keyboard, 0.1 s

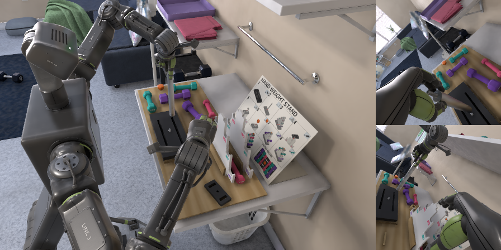R 28 596 608, 10 88 46, 17 -47 87, 96, tips 15 -12 123, 21 106 124, 4 106 125, -13 107 122, -28 104 102. L -77 595 1000, 0 100 2, 18 2 -98, 16, tips 15 -32 123, 25 -63 125, 5 -64 125, -10 -43 56, -22 -42 51. Base. Camera 953, 0 66 75, 100 1 0

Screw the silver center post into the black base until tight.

L> a5 f13 s1 q1 x15
